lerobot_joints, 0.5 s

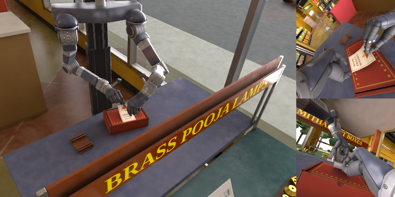R joints 5 -22 -37 100 47 24 -44, 435 13 104, 80 32 -51, 57 -10 82, 0, tips 16 41 123, 17 53 125, 6 44 66, -10 42 59, -21 41 53. L joints 20 52 -48 73 68 -84 -50, 531 41 113, 0 -2 -100, -15 99 -2, 13, tips 15 -27 125, 15 -67 125, 6 -43 75, -10 -40 66, -21 -39 60. Torso joints 586. Base. Camera 1448 -331 963, -72 35 -60, 39 92 7
{"right_j1.pos": 4.7, "right_j2.pos": -22.3, "right_j3.pos": -37.1, "right_j4.pos": 100.4, "right_j5.pos": 46.6, "right_j6.pos": 24.2, "right_j7.pos": -44.5, "right_grip.pos": 0, "right_thumb_x.pos": 15.6, "right_thumb_y.pos": 40.8, "right_thumb_z.pos": 123.4, "right_index_x.pos": 16.6, "right_index_y.pos": 52.8, "right_index_z.pos": 124.8, "right_middle_x.pos": 6.4, "right_middle_y.pos": 44.3, "right_middle_z.pos": 65.9, "right_ring_x.pos": -10.1, "right_ring_y.pos": 41.9, "right_ring_z.pos": 58.8, "right_little_x.pos": -21.5, "right_little_y.pos": 40.5, "right_little_z.pos": 53.5, "left_j1.pos": 20.3, "left_j2.pos": 51.6, "left_j3.pos": -48.4, "left_j4.pos": 73.1, "left_j5.pos": 67.7, "left_j6.pos": -84.2, "left_j7.pos": -49.6, "left_grip.pos": 14, "left_thumb_x.pos": 14.9, "left_thumb_y.pos": -27.0, "left_thumb_z.pos": 124.7, "left_index_x.pos": 15.2, "left_index_y.pos": -67.1, "left_index_z.pos": 125.1, "left_middle_x.pos": 6.0, "left_middle_y.pos": -43.4, "left_middle_z.pos": 74.7, "left_ring_x.pos": -9.9, "left_ring_y.pos": -40.2, "left_ring_z.pos": 66.2, "left_little_x.pos": -21.3, "left_little_y.pos": -39.0, "left_little_z.pos": 60.0, "t1.pos": 585.7, "forward.pos": 0.0, "left.pos": 0.0, "turn_left.pos": 0.0}

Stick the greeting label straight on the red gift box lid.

{"right_j1.pos": 0.9, "right_j2.pos": -22.5, "right_j3.pos": -34.6, "right_j4.pos": 97.5, "right_j5.pos": 43.7, "right_j6.pos": 27.7, "right_j7.pos": -40.2, "right_grip.pos": 0, "right_thumb_x.pos": 15.8, "right_thumb_y.pos": 43.6, "right_thumb_z.pos": 122.5, "right_index_x.pos": 17.1, "right_index_y.pos": 49.4, "right_index_z.pos": 123.6, "right_middle_x.pos": 6.4, "right_middle_y.pos": 44.3, "right_middle_z.pos": 66.0, "right_ring_x.pos": -9.8, "right_ring_y.pos": 42.4, "right_ring_z.pos": 57.9, "right_little_x.pos": -21.0, "right_little_y.pos": 40.6, "right_little_z.pos": 52.8, "left_j1.pos": 18.1, "left_j2.pos": 48.6, "left_j3.pos": -51.7, "left_j4.pos": 72.7, "left_j5.pos": 65.1, "left_j6.pos": -79.6, "left_j7.pos": -48.2, "left_grip.pos": 14, "left_thumb_x.pos": 15.0, "left_thumb_y.pos": -26.7, "left_thumb_z.pos": 124.7, "left_index_x.pos": 14.9, "left_index_y.pos": -67.6, "left_index_z.pos": 125.1, "left_middle_x.pos": 5.9, "left_middle_y.pos": -43.3, "left_middle_z.pos": 74.7, "left_ring_x.pos": -10.0, "left_ring_y.pos": -39.5, "left_ring_z.pos": 65.8, "left_little_x.pos": -21.0, "left_little_y.pos": -39.7, "left_little_z.pos": 59.5, "t1.pos": 585.6, "forward.pos": 0.0, "left.pos": 0.0, "turn_left.pos": 0.0}
